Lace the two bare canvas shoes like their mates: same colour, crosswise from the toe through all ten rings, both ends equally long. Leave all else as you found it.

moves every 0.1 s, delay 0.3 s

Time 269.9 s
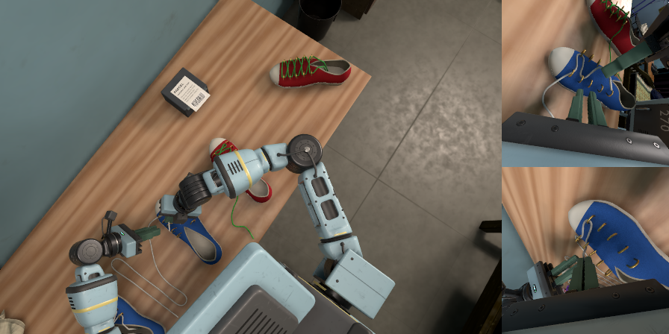C579 R441769260452582469587549494002e538731303 L431774252568568528571446455010e418741164

L496503511511507508500
L497502510510505507500
L497502507507504505500e501497500
L498501504505503503500
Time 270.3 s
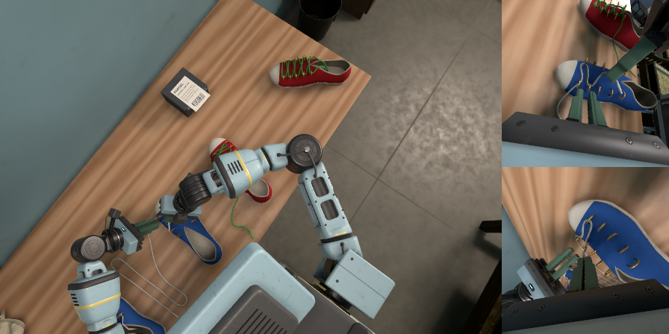C579 R440769260452582469587549494002e538732304 L429775258562571533571467438010e419741166

L499500502503501502500
hold
hold
L502505503500501500500
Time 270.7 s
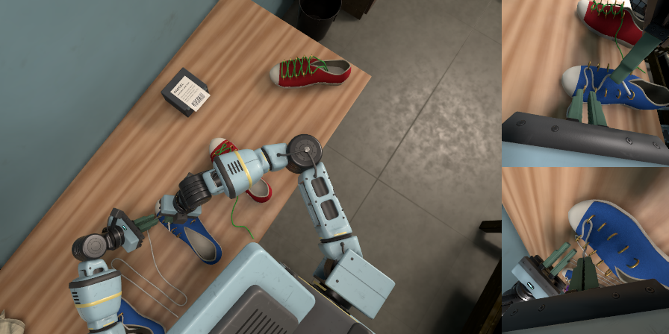C579 R440769260452582469587549494002e538731303 L428775260560571537569477432010e419740167

L505509505500502500500
L506509505
L506507504
L503505502
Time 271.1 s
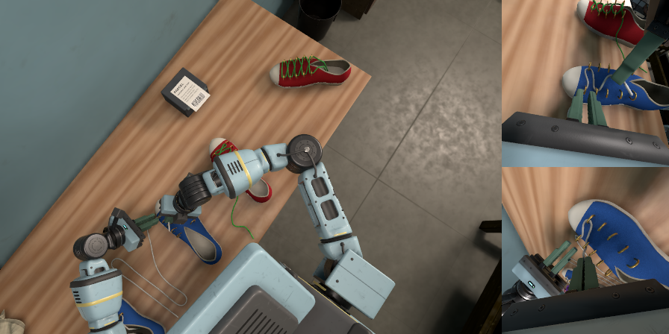C579 R440769260452582469587549494002e538731303 L428776261559571537569479431010e420741167

hold
L500500500
L500499500500500500490
hold
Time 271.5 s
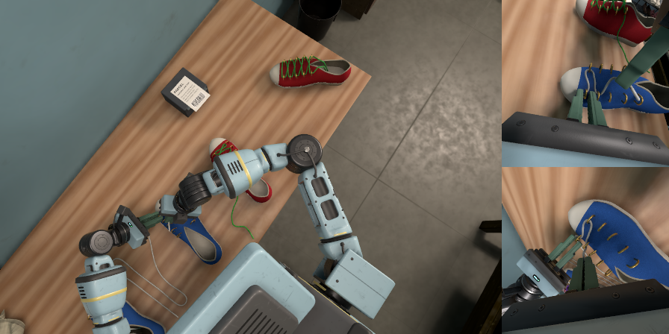C579 R440769260452582469587549494002e538731303 L430780263560571536568479430010e421743169

hold
hold
R501500501500501500500
R506501505499502501500
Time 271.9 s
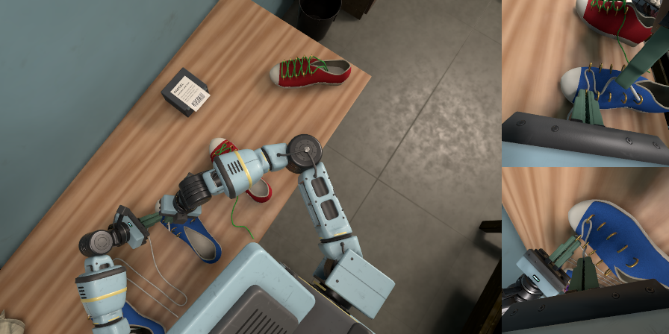C579 R440769260452582469587549494002e538731303 L430779263560572537568479430003e421743169

R512501511497503501500
R523503521495505502500
R532504529493507503500
R536507532493507503500
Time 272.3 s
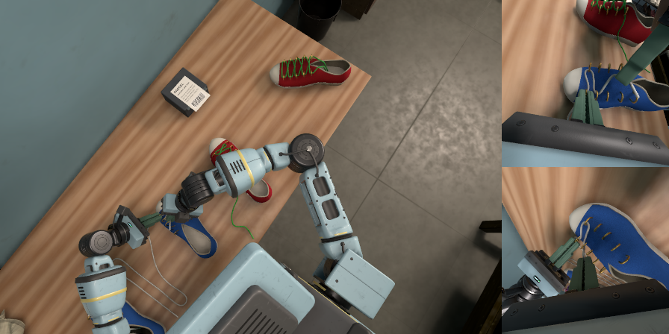C579 R442769261450581469586550492002e540732304 L430780263560571537568479430003e421743169

R534510530495506502500e546505503
R524517521496504501500e535504501
R514521511497503501500
R506519505498502501500
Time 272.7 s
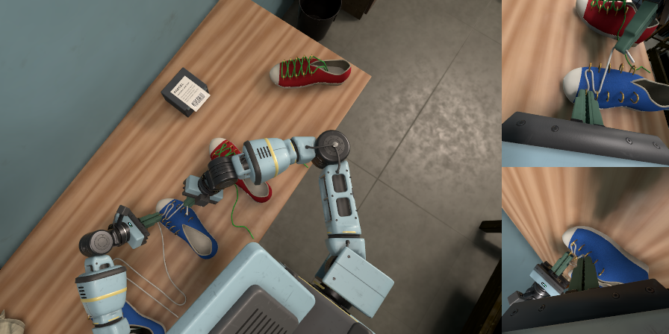C579 R456772273444576467583552478002e558736308 L430779263559572537568479430003e421743169

R501513502499501500500
R499507500499501500500
R498502500 L500500500500500500510
R497500501500501500500 L500500500499500499509
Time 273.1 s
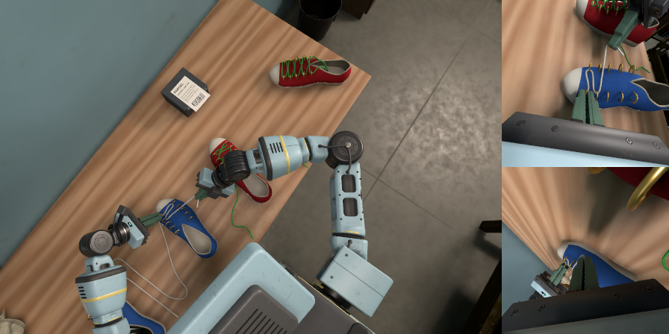C579 R461779278441573466581552473002e569739308 L430780263560572537568479430003e421743169

R495500501499501500500 L500499499
R494500502499501501500 L496495497500500500500
R493500502499502501500 L493490495500499501514
R493500502498502501500 L499487496497495503500
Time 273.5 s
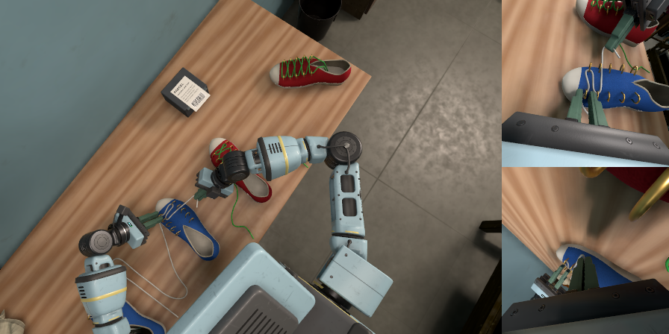C579 R460781278441573466581552471002e568740308 L430779263560571536568478430012e421743169

R492500502498502501500 L508486499494490506500
R492500503498502501500 L514488501493487507500
R493500502498502501500 L516490501493486507500
R493501502498502501500 L517491501493486508500e497477496
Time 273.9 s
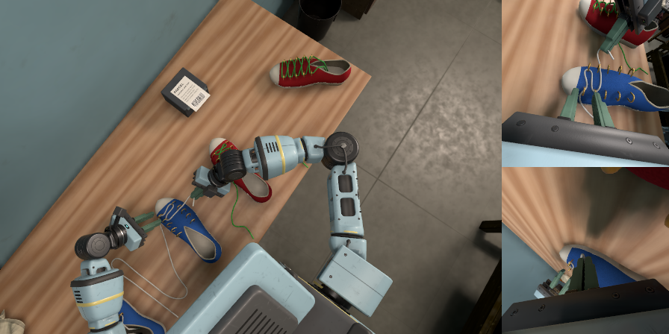C579 R457781279439571465579552468002e567740308 L430775261555575537573478435026e419740167

R493501502499502501500 L518490501493487508500e500474499
R493500500499501501500 L517490502493487507500
R493500499499501500500 L517491502492486507500
R495500498 L517490502492486507500
